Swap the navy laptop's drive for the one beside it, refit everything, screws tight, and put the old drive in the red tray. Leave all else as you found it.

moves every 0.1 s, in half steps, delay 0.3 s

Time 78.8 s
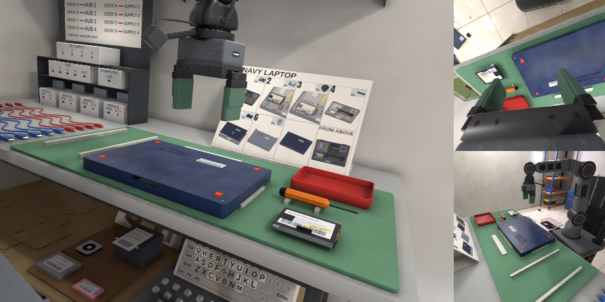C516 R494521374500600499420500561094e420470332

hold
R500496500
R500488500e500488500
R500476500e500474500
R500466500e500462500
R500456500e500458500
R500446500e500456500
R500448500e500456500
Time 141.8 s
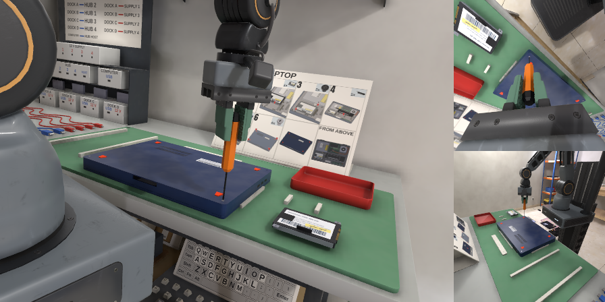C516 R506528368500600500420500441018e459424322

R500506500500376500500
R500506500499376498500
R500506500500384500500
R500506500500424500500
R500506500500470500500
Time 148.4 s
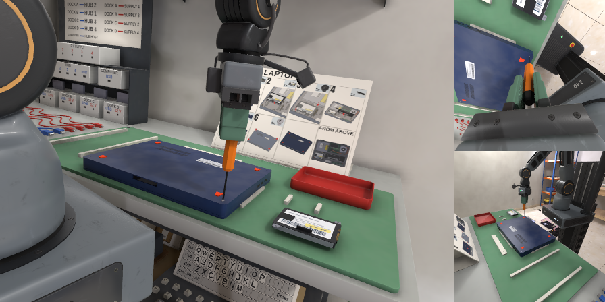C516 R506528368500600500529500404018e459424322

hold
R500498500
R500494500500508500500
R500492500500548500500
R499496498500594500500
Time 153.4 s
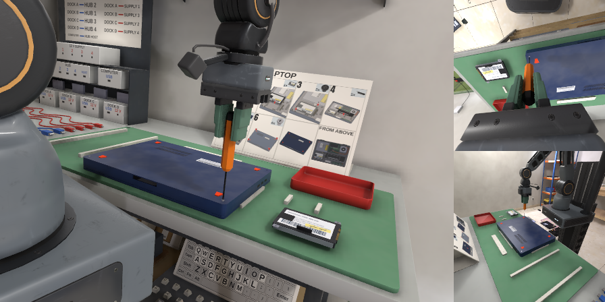C516 R506528368500600500403500526018e459424322

R501506502499374498500
R501506502499374498500
R501506502499374498500
R500504500499376498500
R500504500500376500500
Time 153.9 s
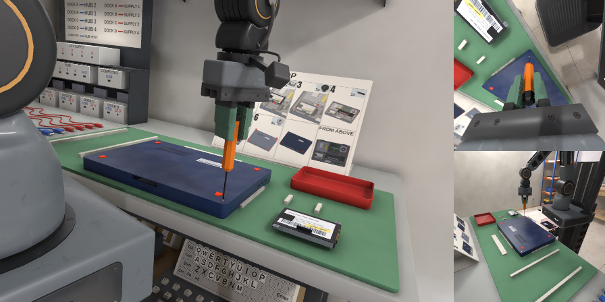C516 R506528368500600500435500424018e459424322

R500504500500374500500
R500506500499382498500
R500506500499424498500
hold
hold
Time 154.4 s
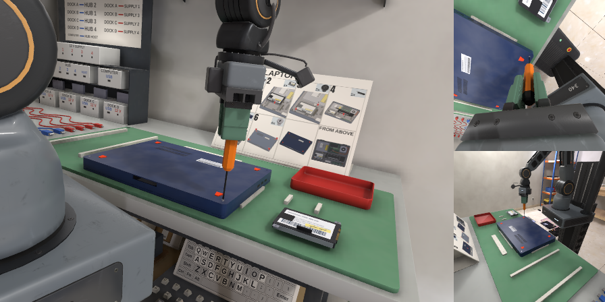C516 R506528368500600500538500408018e459424322

R500506500500498500500
hold
hold
R500498500
R500494500500508500500
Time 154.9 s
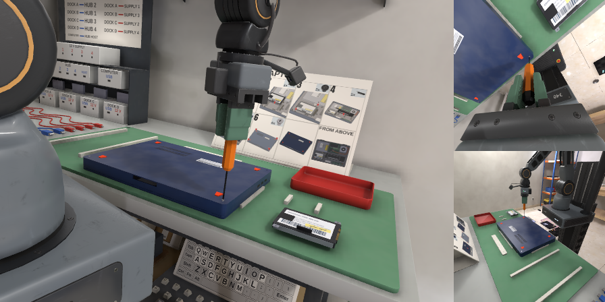C516 R506528368500600500550500413018e459424322

R500494500500550500500
R500496500500594500500
R502498499500618500500
R501500497501622502500
R499500498501622502500
R500500500500624500500
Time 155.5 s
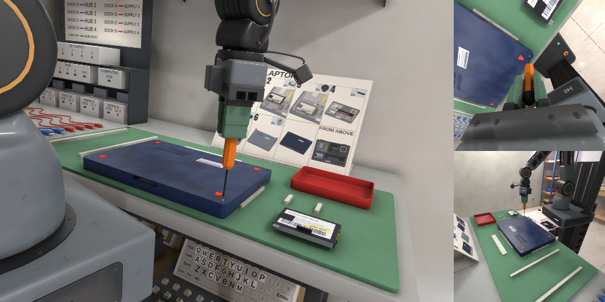C516 R506527368500600500507500400018e459424322

R500500500500624500500
R499500498500622500500
R499500498501622502500
R498500501501624502500
R498500501501624502500
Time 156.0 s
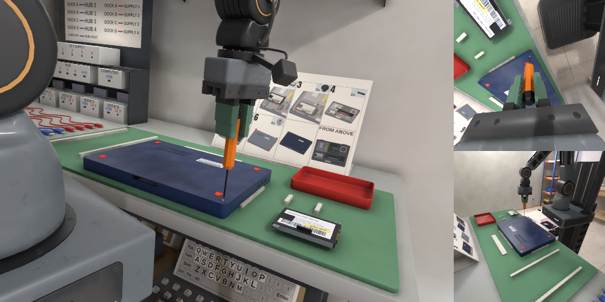C516 R506527368500600500413500451018e458424321

R498500501500622500500
R500500500500622500500
R500500500501624502500
R500500500501624502500
R498500501500624500500
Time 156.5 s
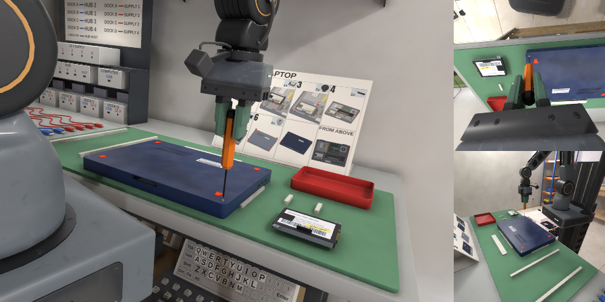C516 R505527368501600500417500556018e458424321

R498500501500622500500
R501498502501622502500
R501498502501624502500
R501500502500624500500
R500500500500622500500
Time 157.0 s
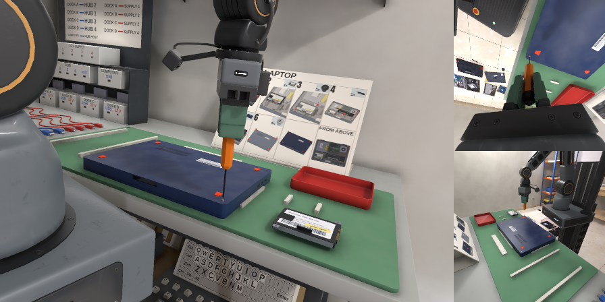C516 R505527368500600500515500599018e458424321

R500500500500622500500
R502500499500624500500
R503500501500624500500
R503500501500624500500
R500500500500614500500
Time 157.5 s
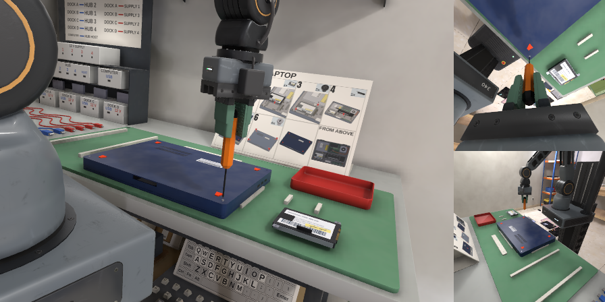C516 R505527368500600500596500530018e459424322

R500504500500572500500
R500508500500520500500
R500508500500456500500
R500504500500406500500
R497504499500380500500
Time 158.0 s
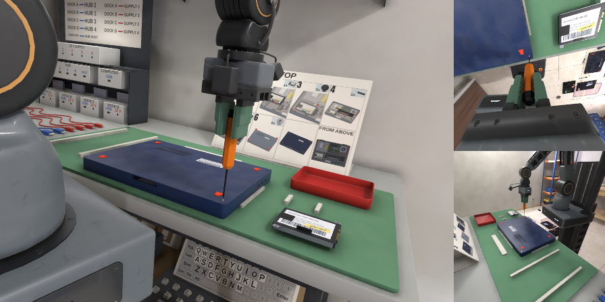C516 R506528368500600500584500445018e459424322

R497506499500376500500
R497506499500374500500
R499506498500374500500
R499506498500374500500
R499506498498376501500
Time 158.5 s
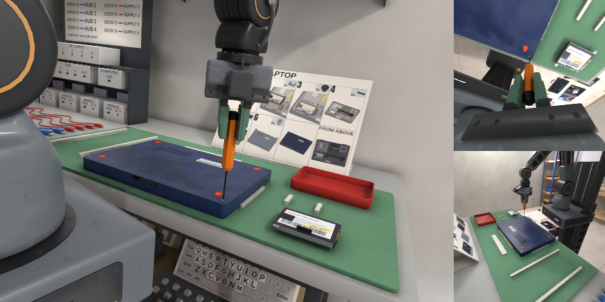C516 R506528368500600500598500519018e459424322

R500506500497376499500
R499506498497374499500
R499506498500374500500
R501506497500374500500
R502506499498374501500
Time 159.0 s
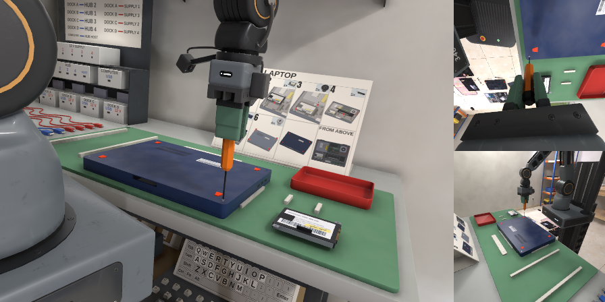C516 R505528368500600500515500599018e459424322

R500506500497374499500
R500506500499374498500
R501506497500376500500
R502506499500376500500
R500506500499374498500
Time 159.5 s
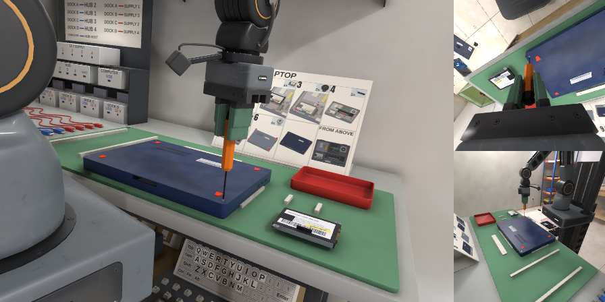C516 R506528368500600500417500556018e459424322

R500506500499374498500
R500506500499374498500
R502506499499374498500
R500506500499374498500
R501506502499374498500
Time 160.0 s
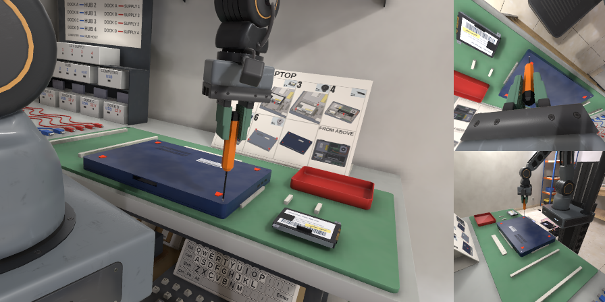C516 R506528368500600500413500450018e459424322

R501506502499374498500
R500506500500374500500
R500506500500384500500
R500506500500426500500
R500506500499470498500
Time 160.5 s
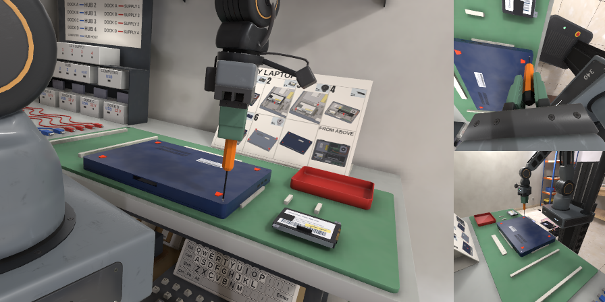C516 R506528368500600500508500400018e459424322

R500506500500492500500
hold
hold
R500500500
R500494500500508500500
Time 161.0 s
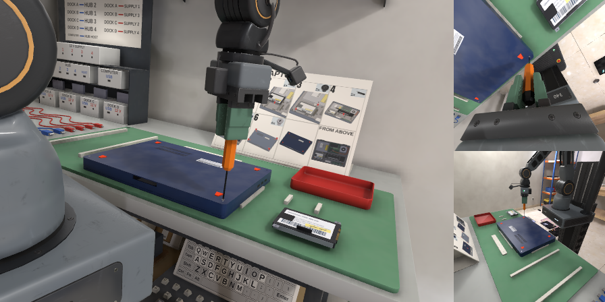C516 R506528368500600500550500413018e459424322

R500492500500548500500
R499496498500594500500
R499500498500618500500
R500500500500622500500
R500498500500622500500
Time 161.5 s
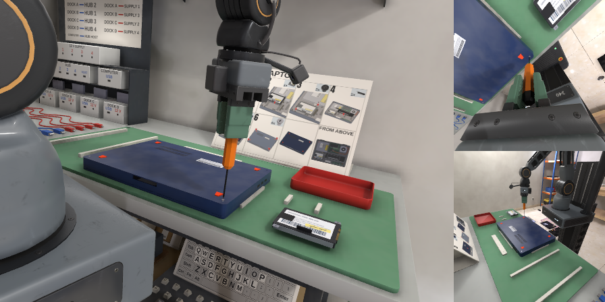C516 R506527368500600500528500404018e459424322

R499500498501624502500
R499500498501624502500
R500500500501622502500
R500500500500622500500
R500500500498624501500
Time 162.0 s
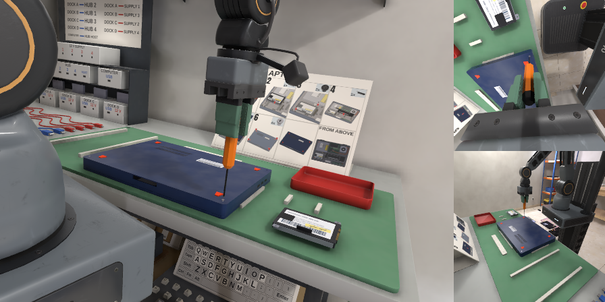C516 R506527367500600500426500433018e458424321

R499500498501624502500
R498500501501624502500
R498500501500622500500
R498500501500614500500
R500504500500574500500
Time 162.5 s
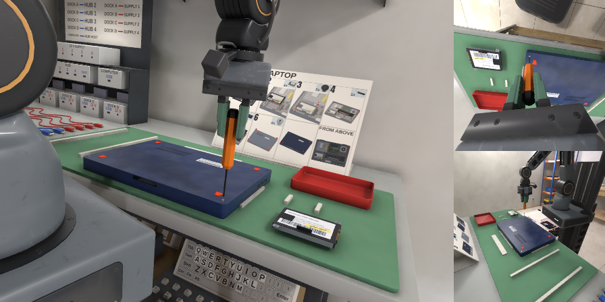C516 R506527367500600500407500537018e458424321

R500508500500520500500
R502508499500456500500
R502504499500406500500
R502504499500382500500
R500506500500376500500
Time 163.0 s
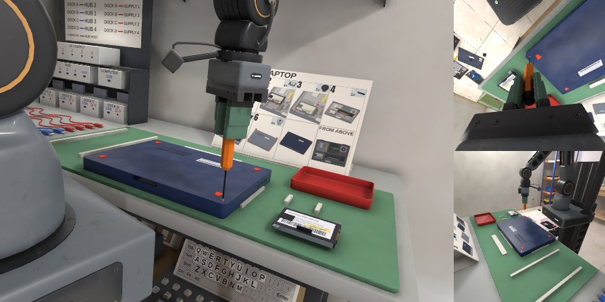C516 R505528368500600500445500583018e459424322

R500506500499374498500
R500506500499374498500
R500506500500374500500
R502506499500374500500
R500506500500374500500
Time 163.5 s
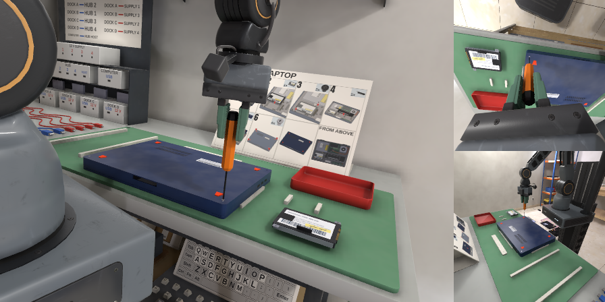C516 R506528367500600500400500492018e459424322

R501506502499376498500
R501506502499376498500
R500506500499374498500
R500506500499374498500
R498504501499384498500
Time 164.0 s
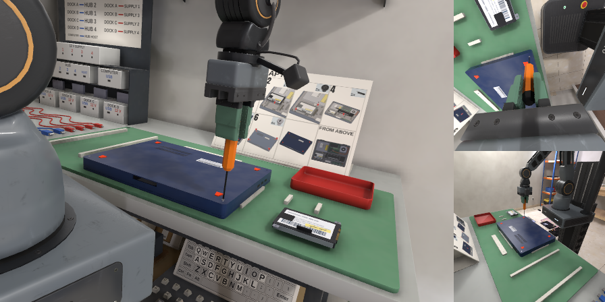C516 R506528368500600500463500407018e459424322

R500502500500424500500
R500498500
R500496500
R500494500
R500494500
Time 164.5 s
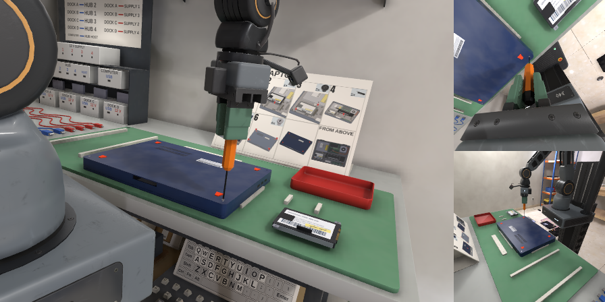C516 R506528368500600500549500413018e459424322

R500492500
R500490500
R500488500
hold
hold
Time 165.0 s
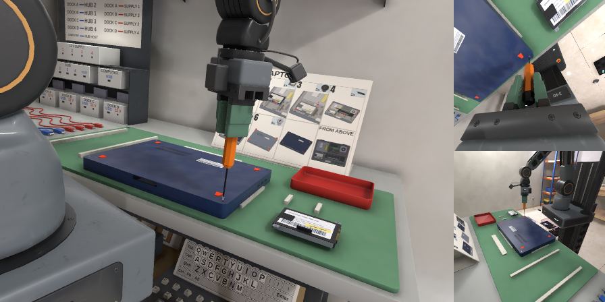C516 R506526368500600500550500413018e458424321

hold
R501498527498544501500
R501498559498588501500
R502500590500606500500
R501500609502606499500
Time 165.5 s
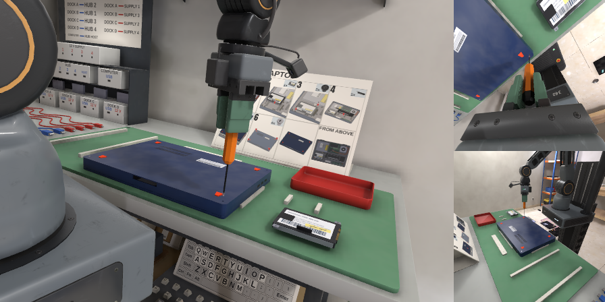C516 R506525368500600500547500412018e458424322

R501498616501606502500
R500498619501608502500
R501498621502608499500
R501498621502608499500
R501498621503608501500
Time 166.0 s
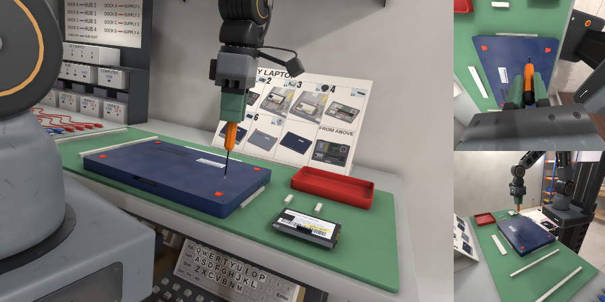C516 R507525394500600499455499411018e466429338

R501500621501608502500
R501500621500608500500
R500500619502608499500
R501508605502608499500
R501516584503608501500
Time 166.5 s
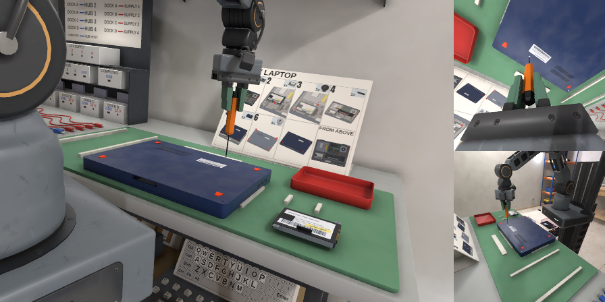C516 R507524426500600499401500487018e472443359

R501526555503608501500
R501530527502602499500
R500520509500564500500
R501506502500524500500
hold
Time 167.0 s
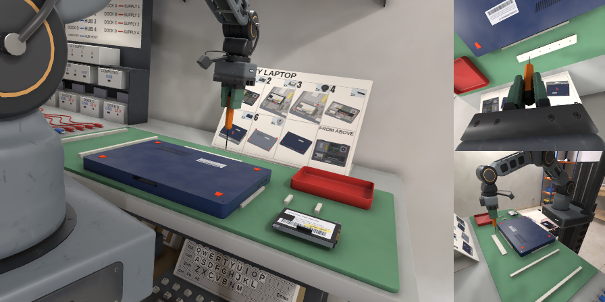C516 R507529447500600500434500575018e474458372

hold
R500500500
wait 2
R500504500
R500508500
R500510500
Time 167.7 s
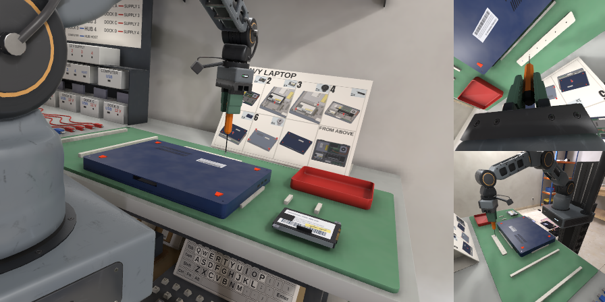C516 R507530448500600500450501587018e475459373

R500510500
R501508497
R501506497
R500502500
hold
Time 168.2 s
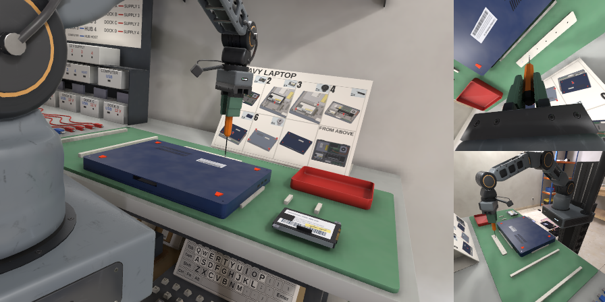C516 R507533448500600499450501586018e475459373

hold
hold
hold
R500502500
R500504500
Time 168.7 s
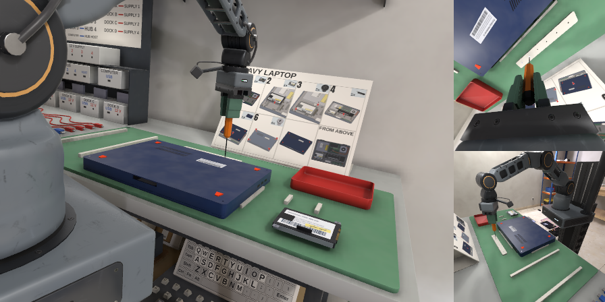C516 R507533448500600500450501586018e475460373

hold
R500502500
hold
hold
hold
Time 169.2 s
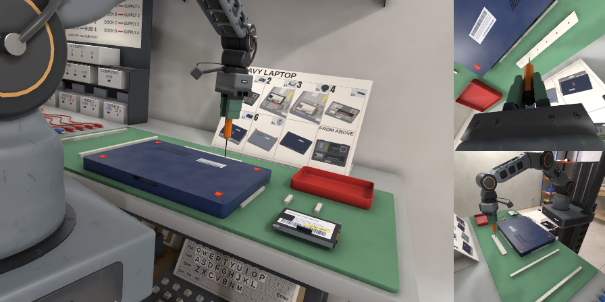C516 R507534448500600500450501586018e475460373

R499498498
R496498497
R492498498
R489500497
R491498496
R492492498
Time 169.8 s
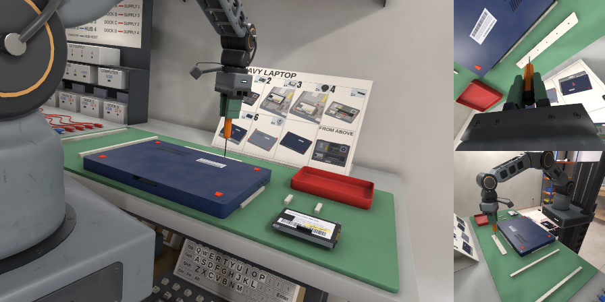C516 R506533447500600500450501586018e474459373

R492484498501504502500
R483466491501524502500
R471450482500546500500
R439456465500558500500
R412478448500560500500
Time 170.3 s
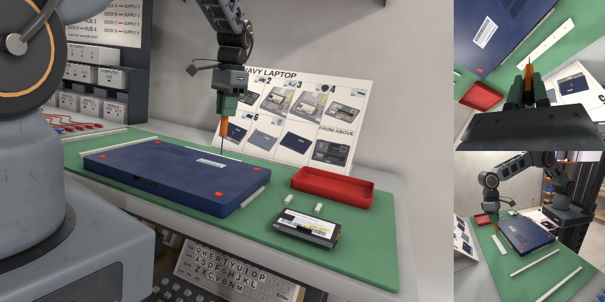C516 R504530446500600500456500590018e473456371

R395492439500558500500
R393494436498558501500
R394496438498558501500
R393498439499558503500
R392498437499558503500
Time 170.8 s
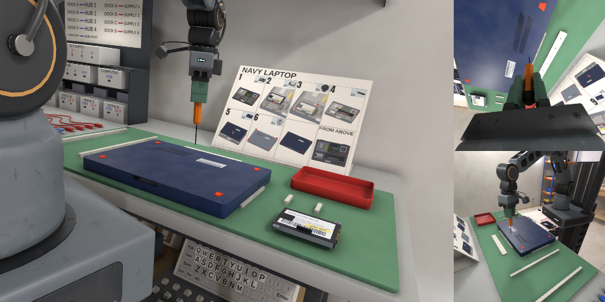C516 R481524434501600500507500600018e461439359

R392498437498560501500
R394498438498560501500
R394498438500558500500
R402498443501558502500
R415500451499558503500
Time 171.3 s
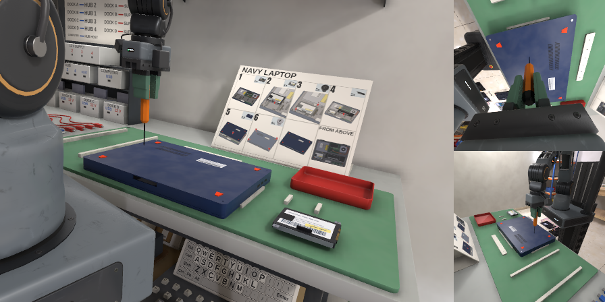C516 R453523417500600500558500582018e450430345

R439508465499560503500
R462516480498556501500
R482512492498534501500
R495506498
R500500500500502500500
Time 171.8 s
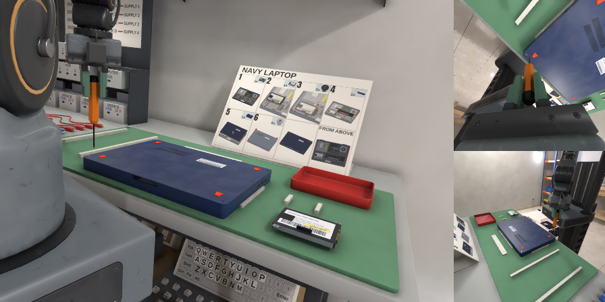C516 R434525406500600500591500542018e445427337

hold
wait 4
R501502502
R504506503
R504508503
R500508500
